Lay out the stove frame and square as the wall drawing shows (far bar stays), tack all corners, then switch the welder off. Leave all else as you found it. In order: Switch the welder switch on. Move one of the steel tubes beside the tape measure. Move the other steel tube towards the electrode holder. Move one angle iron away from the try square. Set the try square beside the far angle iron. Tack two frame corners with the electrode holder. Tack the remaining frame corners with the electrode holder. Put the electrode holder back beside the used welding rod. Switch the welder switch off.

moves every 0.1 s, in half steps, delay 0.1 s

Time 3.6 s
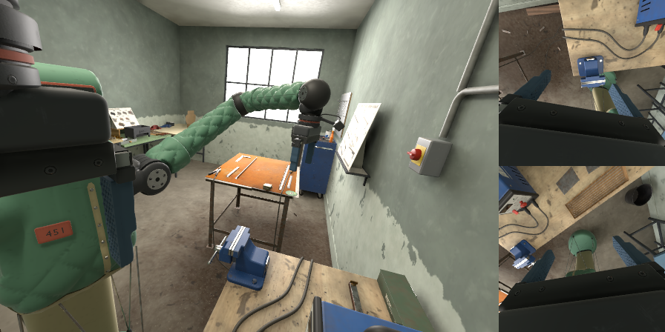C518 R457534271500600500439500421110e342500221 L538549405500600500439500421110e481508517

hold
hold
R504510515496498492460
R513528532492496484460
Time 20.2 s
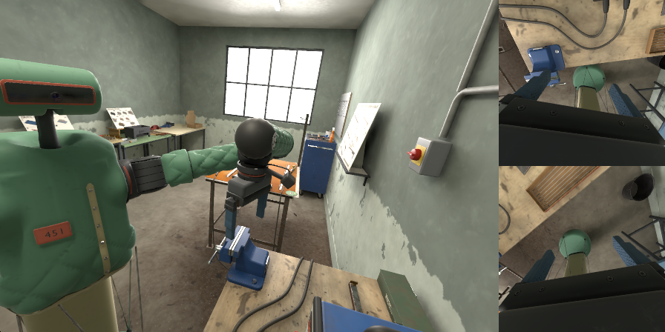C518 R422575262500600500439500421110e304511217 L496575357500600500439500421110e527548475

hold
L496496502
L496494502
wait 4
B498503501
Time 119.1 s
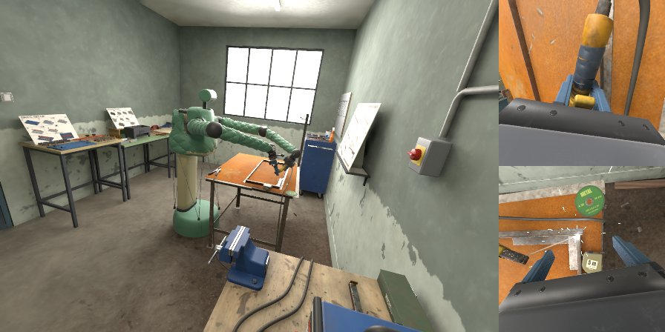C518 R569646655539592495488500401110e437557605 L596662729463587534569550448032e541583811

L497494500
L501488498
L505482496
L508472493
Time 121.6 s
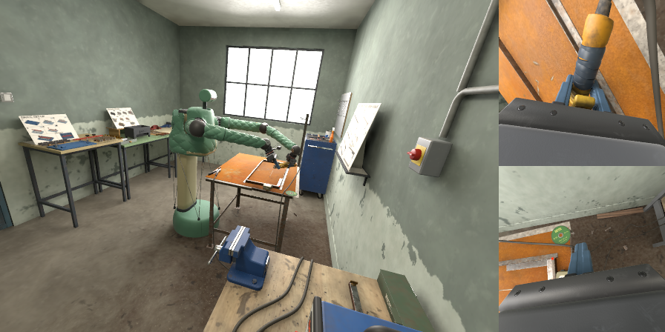C518 R564623619560578482475497403000e410556594 L607657738486591539535542416032e543576819

R487438413494510481500 L519496529492534497500
R488438412494510481500 L519500532492534497500
R487438413494510481500e475504494 L517500530494534498500
R487438410493510480500e476500495 L517500530493534500500
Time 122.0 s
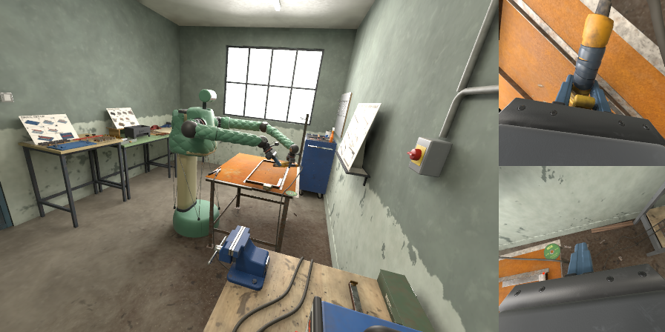C518 R562611600569568475468498405000e399558591 L611657743498593537511536408032e544573827

R487438413493508480500 L516498529494534501500
R486440412494508481500 L516500529494534501500
R486440415494510481500e501508498 L514500528493534502500e499510514
R488440416494510481500 L516500529492536504500e501508516
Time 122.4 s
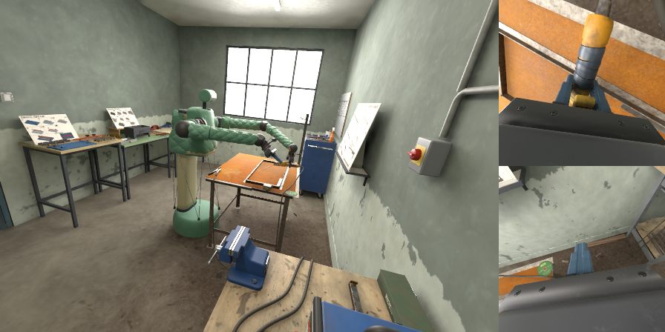C518 R559599581576557468462498408000e390558590 L615659749507595532486533406032e544572836

R489446427495508484500 L516500529494536505500
R489458444497506488500 L516500529495534504500
R493470462497504490500 L514502528495536504500
R496482482 L514502528492536504500
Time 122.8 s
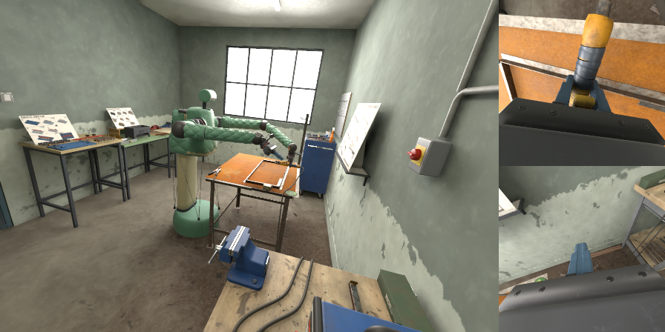C518 R557589565579547462456500410000e385559589 L619660754512596525461528412032e544572844

L514502528492536504500
L513502530494536505500e498516516
L511500528494536505500e500516510
L514500528495534504500e498514509
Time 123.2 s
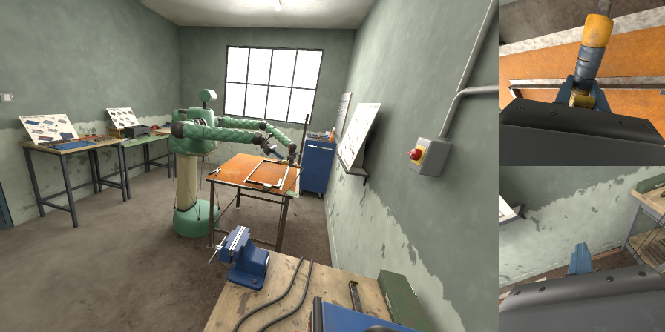C518 R556587562580545461456500410000e384559589 L622661760515597517438522425032e544574853

L514504528495536504500e498518509
L513502530496536505500
L513502530497536508500
L513504530497536508500
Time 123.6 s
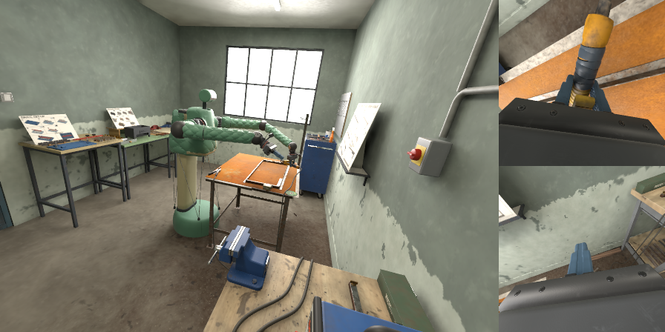C518 R556587562580545461456500410000e384560589 L625663765515598509420518443032e543575859

L513504530498536506500
L510506530500536507500
Re523500502 L510506530500534507500e502520487
L512506531500536507500e502518487
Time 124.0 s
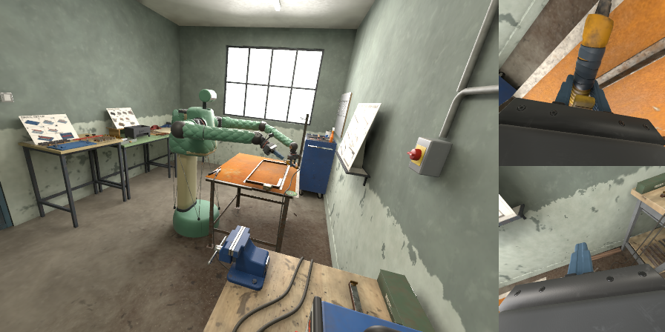C518 R556587562580545461456500410000e384560589 L628665771512599504407513467032e542578863

L512504531500536507500e502522487
L510504530500536507500e502522484
L513504530501536506500
L513502530501536506500
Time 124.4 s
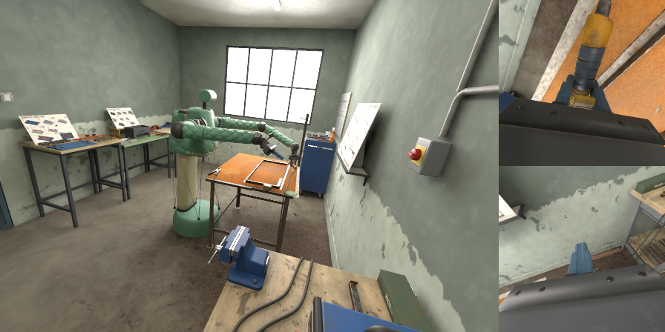C518 R556588562580545461456500410000e384560589 L631668777507600501401507492032e542580866

L509510532500534507500
L511504528500534507500
L511508528501532506500
L506524522502522504500
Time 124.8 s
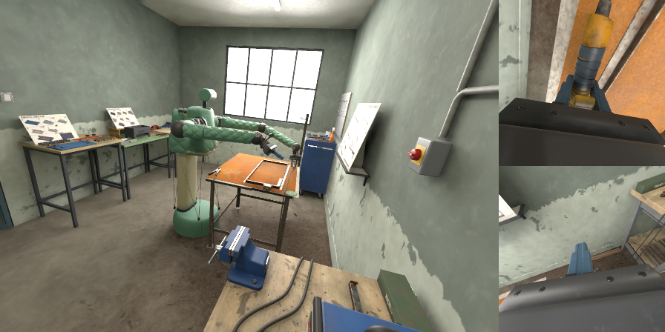C518 R556587562580545461456500410000e384559589 L634670782502600500402502519032e541583866

L504540515500512503500
L501544508500506500500e507536463
L498538506e508530466
L498526503e504524468
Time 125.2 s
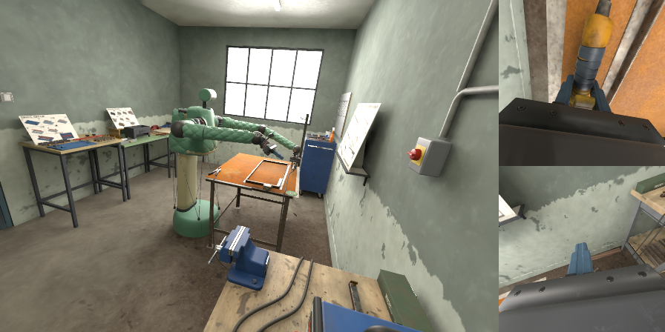C518 R556587562580545461456501410000e384559589 L636678785500600500405500530032e541587865

L498514503500502500527
L496508505
hold
hold
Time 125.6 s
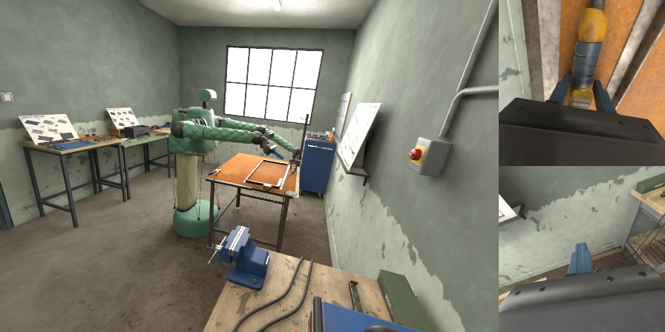C518 R556587562580545461456500410000e384560589 L635683785500600500405500531055e541590864

hold
hold
L499494502
L499472502
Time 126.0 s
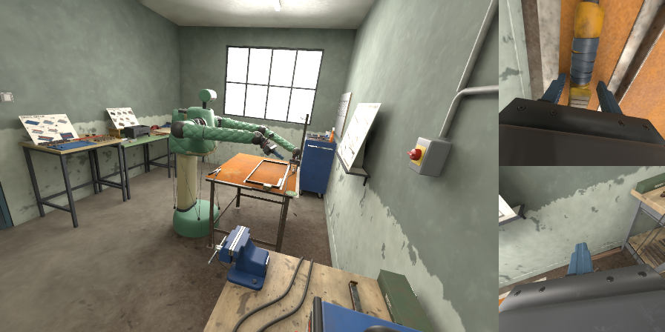C518 R556587562580545461456500410000e384560589 L636683785500600500405500531059e541590864

L499446502
L498422503
L495410504e506466492
Re523500502 L492402504e505458496
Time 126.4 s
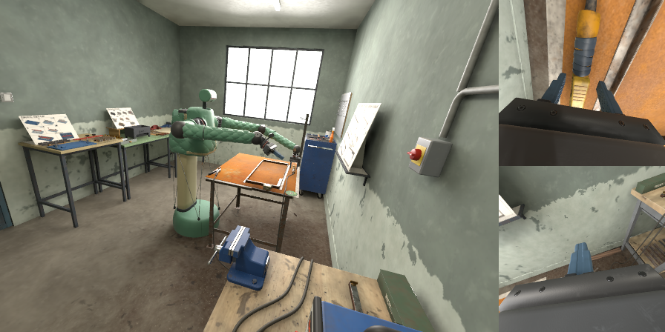C518 R556587562580545461456500410000e384560589 L636674785500600500405500531059e541586866

L484408505e502464501
L459418515e495466526
L432436522e487470548
L414448528
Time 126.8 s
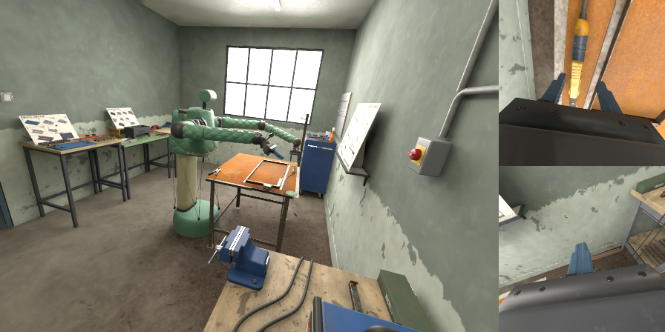C518 R556588562580545461456500410000e384560589 L632655786500600500405500531059e540575873

L407460528
L410466528
L421472523e481486543
L437480521
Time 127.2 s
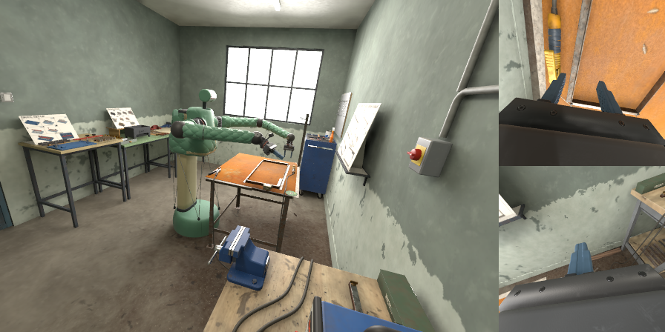C518 R556587562580545461456500410000e384560589 L614646791501600500405501531059e534570890

L458484513
L477490508
hold
R498496503
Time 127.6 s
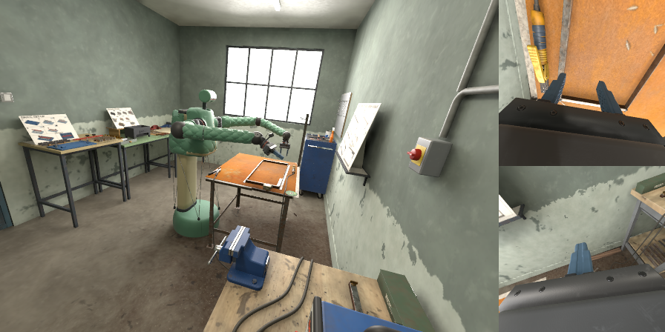C518 R556587562580545461456500410000e384561589 L604643794501600500405501531059e531567897

hold
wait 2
R498494503
hold
R498494503
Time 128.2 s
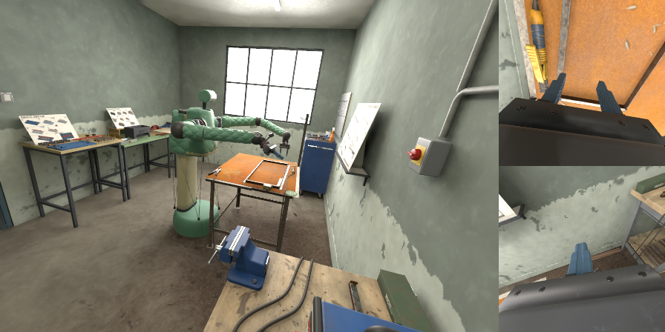C518 R556587562580545461456500410000e384561589 L604643794500600500405500531059e531567897

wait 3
B500499500
B500497500
B500494500
B500490500
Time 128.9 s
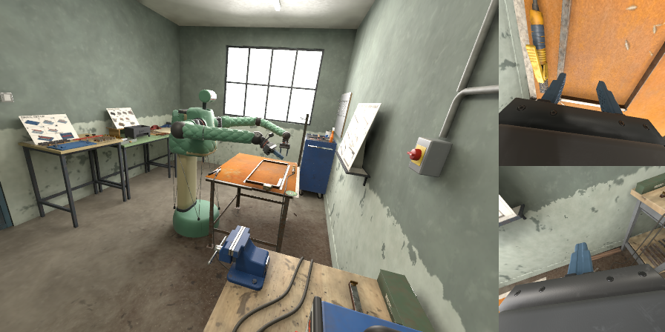C518 R556587562580545461456500410000e384561588 L604643794500600500405500531059e531567897

B500486500
B500482500
B501478500
B501475500
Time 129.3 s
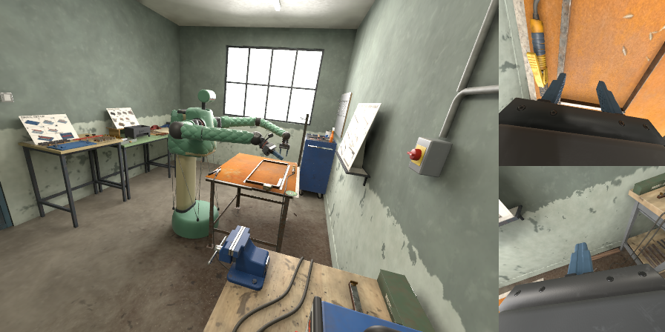C518 R554587557580545460456500410000e382561583 L603643789500600500405500531059e529567891

B500472500
B500469500
B500466500
B501463499
